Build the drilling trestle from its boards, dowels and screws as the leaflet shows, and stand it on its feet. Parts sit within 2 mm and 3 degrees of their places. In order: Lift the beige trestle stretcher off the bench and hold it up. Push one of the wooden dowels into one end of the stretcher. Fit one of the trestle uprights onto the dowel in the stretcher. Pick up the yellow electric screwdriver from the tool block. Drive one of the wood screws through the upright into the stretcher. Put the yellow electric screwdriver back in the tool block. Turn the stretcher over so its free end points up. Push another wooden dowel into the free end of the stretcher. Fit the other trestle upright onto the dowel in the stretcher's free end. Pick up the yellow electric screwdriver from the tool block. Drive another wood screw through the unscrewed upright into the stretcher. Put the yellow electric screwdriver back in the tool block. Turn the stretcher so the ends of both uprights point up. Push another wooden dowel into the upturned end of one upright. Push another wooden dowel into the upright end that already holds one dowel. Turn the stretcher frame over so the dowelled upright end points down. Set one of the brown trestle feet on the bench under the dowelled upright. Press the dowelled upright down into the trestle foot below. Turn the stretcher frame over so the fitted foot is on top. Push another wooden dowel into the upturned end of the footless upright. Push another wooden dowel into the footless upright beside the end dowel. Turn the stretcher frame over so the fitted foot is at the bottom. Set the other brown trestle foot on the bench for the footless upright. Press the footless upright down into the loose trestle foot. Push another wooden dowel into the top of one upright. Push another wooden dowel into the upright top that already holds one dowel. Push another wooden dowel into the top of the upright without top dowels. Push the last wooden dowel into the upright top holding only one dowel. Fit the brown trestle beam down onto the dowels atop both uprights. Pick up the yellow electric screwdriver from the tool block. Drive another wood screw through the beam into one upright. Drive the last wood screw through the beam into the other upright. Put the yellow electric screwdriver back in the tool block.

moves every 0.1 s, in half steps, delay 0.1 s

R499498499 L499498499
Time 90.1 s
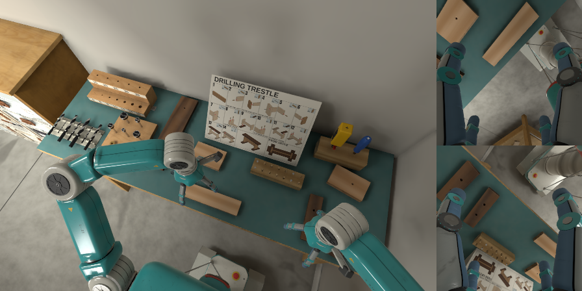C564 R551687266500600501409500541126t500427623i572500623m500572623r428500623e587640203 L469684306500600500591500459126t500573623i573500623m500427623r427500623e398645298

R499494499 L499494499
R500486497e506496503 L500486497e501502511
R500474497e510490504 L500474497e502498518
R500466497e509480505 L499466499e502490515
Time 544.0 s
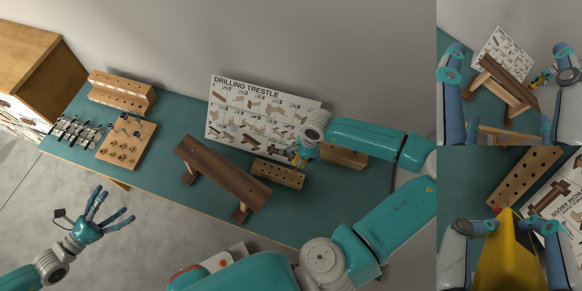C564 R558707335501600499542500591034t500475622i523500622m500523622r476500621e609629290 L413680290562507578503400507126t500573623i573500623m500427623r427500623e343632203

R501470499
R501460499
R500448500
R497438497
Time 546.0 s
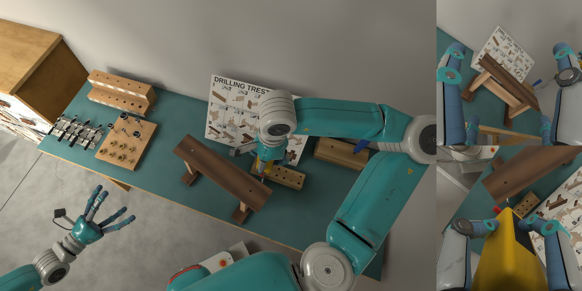C564 R517657311501600500542500591034t500475622i523500622m500523622r476500621e586621309 L413679290562507578503400507126t500573623i573500623m500427623r427500623e343632203

R479504484
R493506493
hold
hold
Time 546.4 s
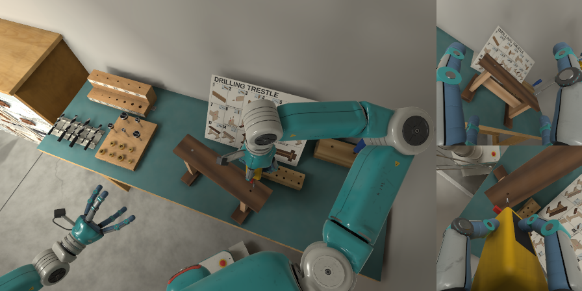C564 R513659308501600500542500591034t500475622i523500622m500523622r476500621e584622311 L413679290562507578503400507126t500573623i573500623m500427623r427500623e343632203

hold
R497502497
R496510496
R493514496
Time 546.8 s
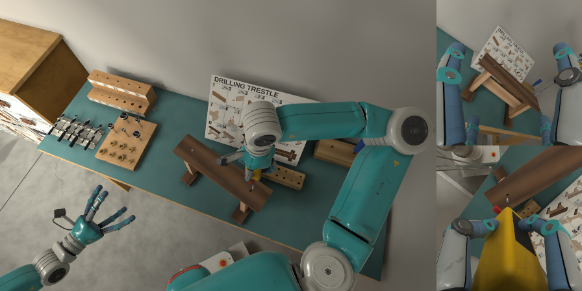C564 R513660308500600500542500591034t500475622i523500622m500523622r476500621e583623312 L413679290562507578503400507126t500573623i573500623m500427623r427500623e343632203

R493512496
R496504496
hold
hold
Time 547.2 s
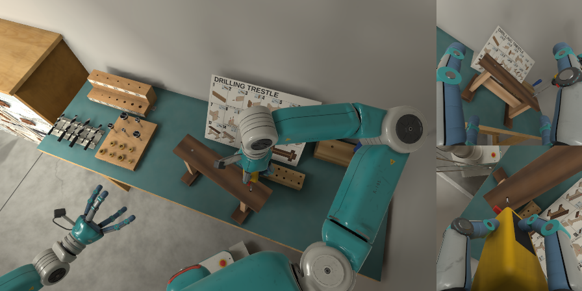C564 R512663308500600500542500591034t500475622i523500622m500523622r476500621e582623312 L413680290562507578503400507126t500573623i573500623m500427623r427500623e343632203

R501496499
R501498499
R500500497
R500500497
R501500499
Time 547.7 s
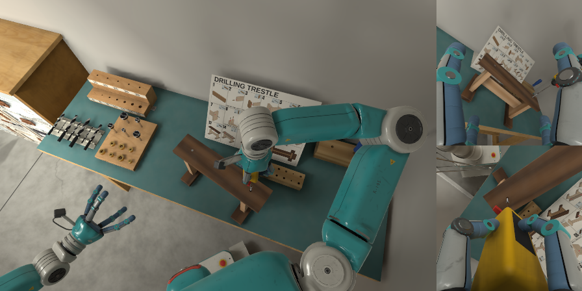C564 R511663308500600500542500591034t500475622i523500622m500523622r476500621e582624312 L413680290562507578503400507126t500573623i573500623m500427623r427500623e343632203

R501500499
R501500499
hold
R500500497
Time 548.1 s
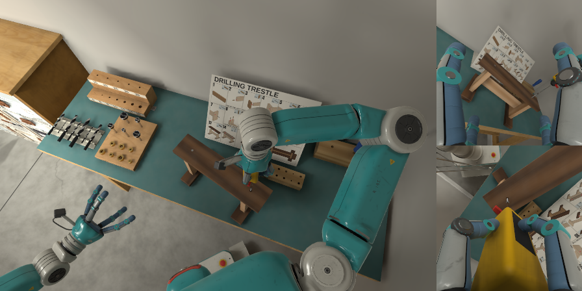C564 R512664308500600500542500591034t500475622i523500622m500523622r476500621e582624312 L413680290562507578503400507126t500573623i573500623m500427623r427500623e343632203

R500500497
R501500499
R501502499e503496497
R501504499
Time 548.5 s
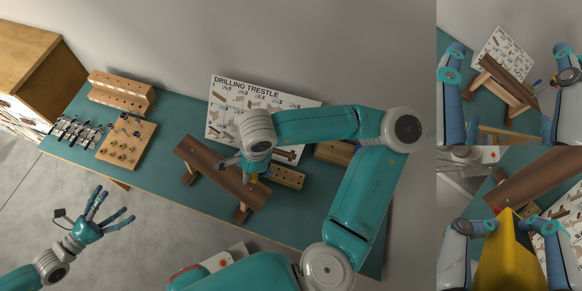C564 R512665308500600500542500591034t500475622i523500622m500523622r476500621e582624313 L413680290562507578503400507126t500573623i573500623m500427623r427500623e343632203

R500504497
R500506497
R500506497
R501506499
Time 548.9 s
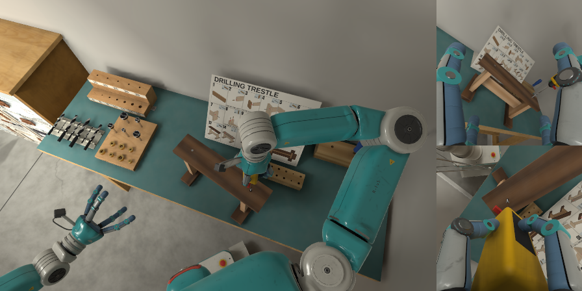C564 R512668308500600500542500591034t500475622i523500622m500523622r476500621e583625312 L413680290562507578503400507126t500573623i573500623m500427623r427500623e343632203

R501506499
R501506499
R500506497
R501496499
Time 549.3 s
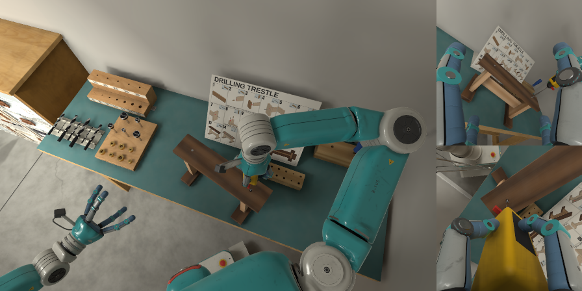C564 R511669308500600500542500591034t500475622i523500622m500523621r476500621e583625313 L413679290562507578503400507126t500573623i573500623m500427623r427500623e343632203

hold
R501496499
hold
hold
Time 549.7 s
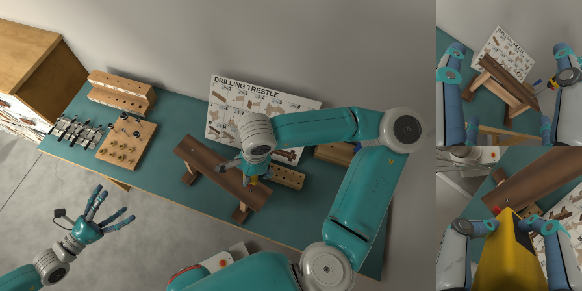C564 R512669308500600500542500591034t500475622i523500622m500523622r476500621e583625312 L413680290562507578503400507126t500573623i573500623m500427623r427500623e343632203

hold
hold
R500500497
R500506497
R501512499
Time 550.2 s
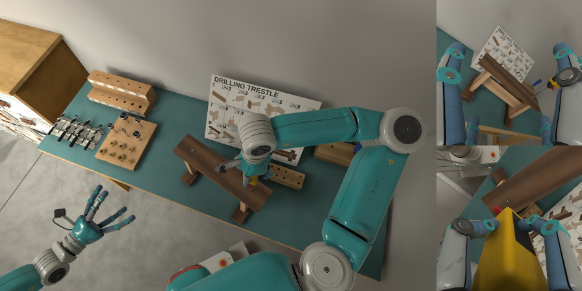C564 R511669308500600500542500591034t500475622i523500621m500523621r476500621e583625313 L413679290562507578503400507126t500573623i573500623m500427623r427500623e343632203

R501514499
R503516500
R503518500
hold
